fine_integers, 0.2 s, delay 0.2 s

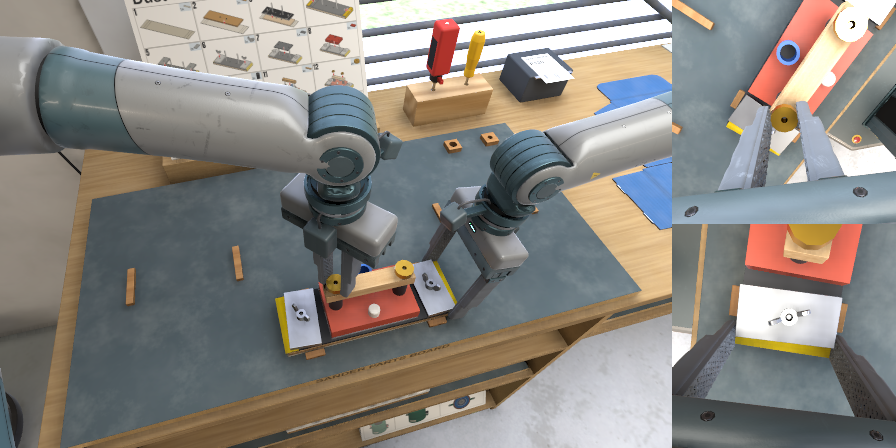R 434 -136 36, -1 21 -98, 100 1 -1, 94. L 438 47 129, 0 1 -100, -76 -65 0, 26. Base. Camera 161 124 632, 59 -16 -79, -26 -96 0
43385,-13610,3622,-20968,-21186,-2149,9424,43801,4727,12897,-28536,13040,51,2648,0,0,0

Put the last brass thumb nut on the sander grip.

43455,-13618,3620,-20960,-21211,-2160,8171,43711,4636,12720,-23547,20726,57,3748,3,7,3
